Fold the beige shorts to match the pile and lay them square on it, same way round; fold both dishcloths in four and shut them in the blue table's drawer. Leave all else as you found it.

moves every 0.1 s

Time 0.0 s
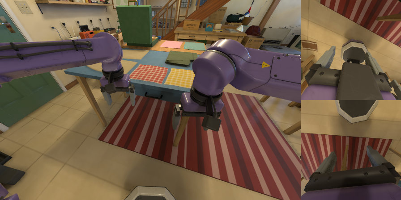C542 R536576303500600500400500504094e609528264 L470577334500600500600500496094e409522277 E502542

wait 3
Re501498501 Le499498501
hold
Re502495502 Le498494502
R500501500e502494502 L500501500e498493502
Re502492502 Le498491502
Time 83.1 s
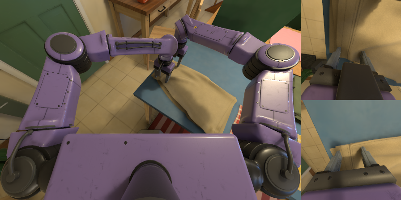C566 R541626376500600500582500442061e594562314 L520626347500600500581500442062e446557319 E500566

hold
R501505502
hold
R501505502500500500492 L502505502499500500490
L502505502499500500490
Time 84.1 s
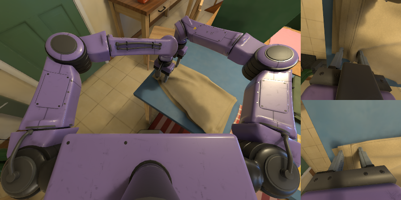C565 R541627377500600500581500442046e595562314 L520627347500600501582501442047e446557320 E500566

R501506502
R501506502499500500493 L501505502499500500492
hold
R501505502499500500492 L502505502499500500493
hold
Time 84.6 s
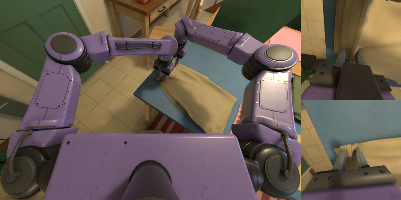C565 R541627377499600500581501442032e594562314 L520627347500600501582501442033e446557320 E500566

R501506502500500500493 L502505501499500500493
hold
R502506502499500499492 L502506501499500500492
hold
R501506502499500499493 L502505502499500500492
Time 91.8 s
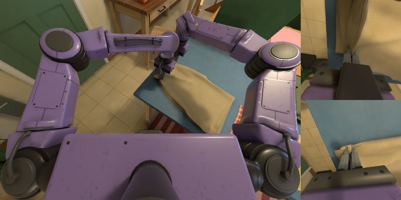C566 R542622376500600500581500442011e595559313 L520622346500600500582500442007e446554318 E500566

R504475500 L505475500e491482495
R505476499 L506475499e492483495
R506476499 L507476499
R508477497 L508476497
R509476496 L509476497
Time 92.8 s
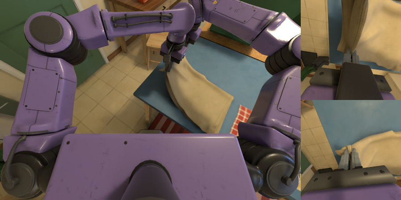C566 R547601372500600500581500442011e600549308 L526601342500600500582500442007e451544315 E500566

R504495499
L503498501
hold
hold
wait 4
R501500502 L501499501
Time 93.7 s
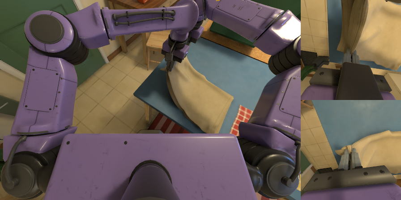C566 R548600372500600500581500442011e600549307 L527600342500600500582500442007e452543314 E500566

R501496502e501490497 L501495501e489488498
R501490502e501484497 L501489502e489482498
R500483501e501477498 L502482502e489475498
R500477501e501471497 L502477502e489469498
R500471501e500467497 L502471502e489465497
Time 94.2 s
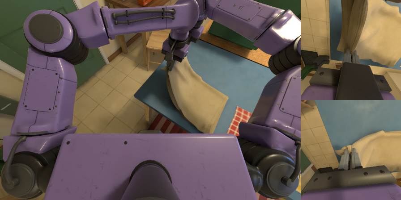C566 R548599372500600500581500442011e600550307 L527599342500600500582500442007e452544314 E500566

R501470502e500466497 L502471502e489465497
R501471502e500466497 L501471502e489465497
R501474502e501468497 L502473502e489466498
R501475502e501468497 L502474502e488466498
R500475501e501468497 L502474502e488466498
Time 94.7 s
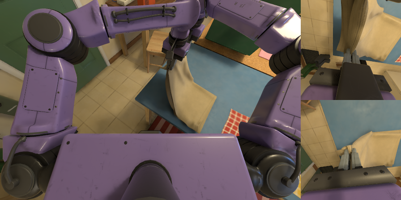C566 R548598372500600500581500442011e600549307 L527598342500600500582500442007e452543314 E500566

R501476501e501468497 L501476502e488467498
R500476501e501469497 L501475502e488467498
R501477502e501470497 L502476502e488468498
R501476502e501469498 L502475502e488467498
R501476502e501468498 L502475502e488467498
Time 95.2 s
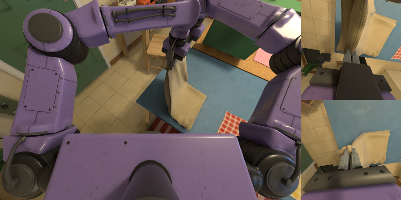C566 R548598372500600500581500442011e600549307 L527597342500600500582500442007e452543314 E500566

R501475502e501468497 L502475502e487466498
R500475502e501468497 L502474502e488466498
R500475502e501468497 L502474502e488466498
R500474502e501468497 L502474502e487466498
R501475502e501468497 L502474502e487466498
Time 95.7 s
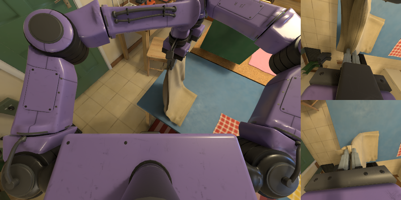C566 R548598372500600500581500442011e600549307 L528598342500600500582500442007e453544314 E500566

R501475502e501468497 L502476502e487466498
R501479502e502470497 L502478502e487468499
R501484502e502474498 L502484502e486472500
R501492502e502482498 L502491502
R501497502
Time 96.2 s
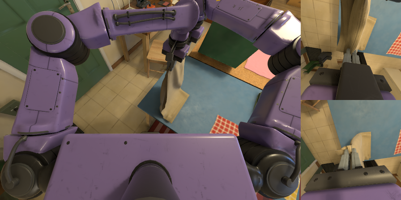C566 R549600372500600500581500442011e601549308 L528600342500600500582500442007e453544315 E500566

hold
hold
hold
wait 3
R502497501501499501500 L503496501
R503493500 L504492500500500501500
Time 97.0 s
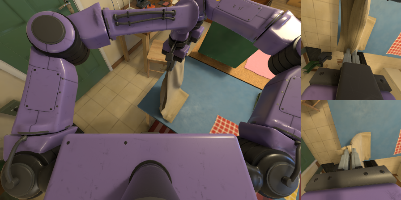C566 R549599372500600500582500442011e601549307 L528599342500600500582500442007e453543315 E500566

R505487498502500502500 L506486498
R506483496 L508482497501500502500
R507478494502501503500 L508477496502500503500
R507474493502500503500 L508473495503501504500
R507470493502501504500 L507470494503501504500e498476487
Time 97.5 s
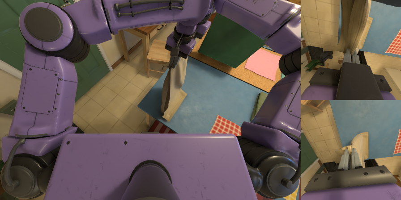C566 R550593370497600503581504442011e605546304 L529592340498600502582503442007e456538312 E500566

R506469492502501504500 L506469493503501504500e498477487
R504470492502502505500 L504470494503501504500
R503472492503502505500 L502471494503502505500
R501474493503502505500 L500473495503502505500
R500476493503503505500 L498475496503503505500
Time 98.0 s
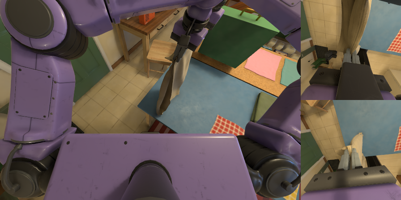C566 R552578365490599508579512441011e609543299 L530578337491599507579512440007e460531307 E500566

R498477493503504505500 L495476497503505505500
R496477492504507505500 L491476499504507506500e483480488
R494478491504509505500 L487477499504510506500
R493478490505512505500 L484478500505511506500
R493480489505513505500 L482480500505513505500
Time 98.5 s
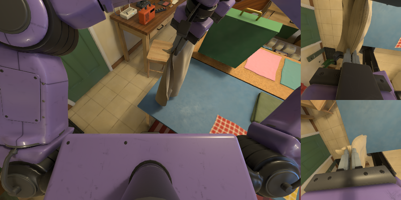C566 R550568361484598515572522434011e613541294 L525568335484598515571521433007e458526303 E500566

R493483488505514505500 L481482501505514505500
R492487488504514505500 L481486501504515505500
R491490488504514504500 L481490502504514505500e465491496
R491495489504513504500 L482494502504513504500
R491498489504512503500 L482496503504512503500
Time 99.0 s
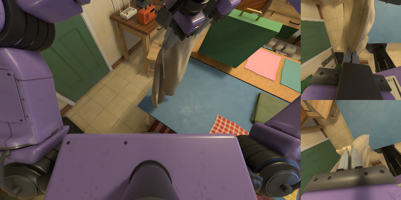C566 R546562355483595526555531422011e616541291 L516562335482595525554531422007e449523303 E500566

R490499489504512503500 L483498503503512503500
R490499489503512503500 L483499503503512503500
R489499489503512502500 L483499502503512502500
R489500489503511502500 L483499503504511502500
R488500490504511502500 L483499503504511502500e463503498
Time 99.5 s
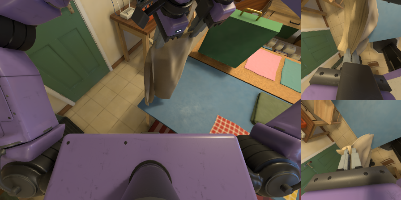C566 R541561350485593534539537416011e617540289 L508561335485593533539537415007e438524304 E500566

R488500490504511502500 L483499504504511502500
R487500490504512502500 L483500504503512502500
R487500490503512501500 L483500505503512501500
R486501490503512501500 L482500504503512501500
R485501490502511501500 L482499505503512501500
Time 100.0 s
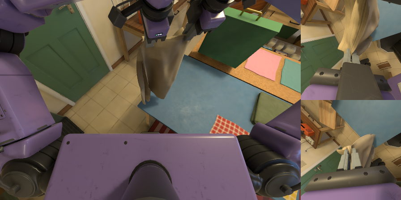C566 R535561345489590541523543413011e616538290 L500561336490591541523542412007e428529305 E500566

R484501490503511501500 L482500505503511501500
R484500490502512501500 L482500505503511501500e464513495
R485500491502511500500 L483500505502511501500
R485501492502510500500 L484500505502511501500
R487502493502509500500 L486500505501509501500
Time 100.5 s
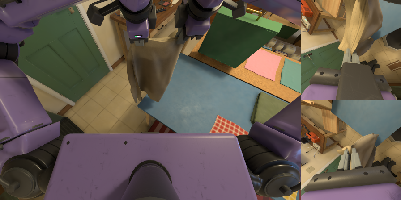C566 R528561341496589546508546412011e610534292 L492561338496589545507546411007e417536306 E500566

R489501494501508501500 L489500505501507500500
R492500496501506501500 L492500504501505500500
R495501497500504500500 L495501503501504500500
R498501499
R500502500500501500500 L500501502500502501500
